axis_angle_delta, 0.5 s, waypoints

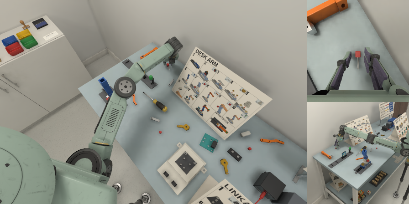R 991 -125 40, 38 20 -91, 46 -89 0, 36. Base. Camera 248 -274 795, 47 18 -86, 28 -96 -5

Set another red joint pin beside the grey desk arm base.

position: 0.2 0.1 -1.4; rotation: -0.66 -0.32 -0.68 0.1; gripper: 0.0
base: 0.0 0.0 0.0
